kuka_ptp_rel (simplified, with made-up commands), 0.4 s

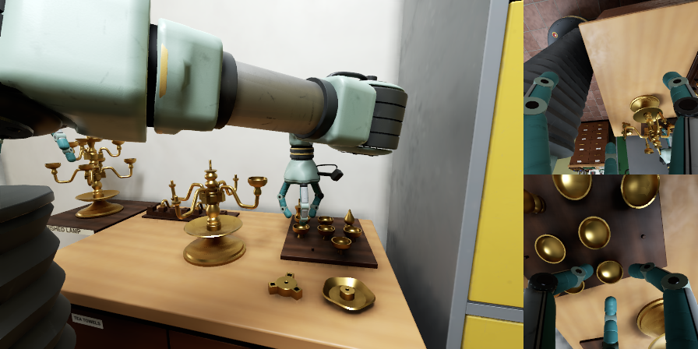R joints 71 67 -70 81 -134 111 40, 488 -511 975, 0 0 -100, -45 89 0, 54, tips 0 -35 146, 30 18 146, -31 18 146. L joints 89 30 -64 106 -116 125 40, 429 73 1153, -14 -28 -95, 99 4 -15, 142, tips 0 82 147, 71 -41 147, -71 -41 147. Torso joints 431. Base. Camera -133 -394 1198, 98 -2 -18, -3 -100 -2

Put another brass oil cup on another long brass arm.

R: PTP_REL {A1 -0.94, A2 -0.24, A3 0.17, A4 -0.49, A5 0.25, A6 -1.11, A7 0.28}
R: GRIP(54.7)
L: PTP_REL {A1 0.01, A2 -0.04, A3 -0.03, A4 -0.06, A5 -0.01, A6 0.00, A7 -0.03}
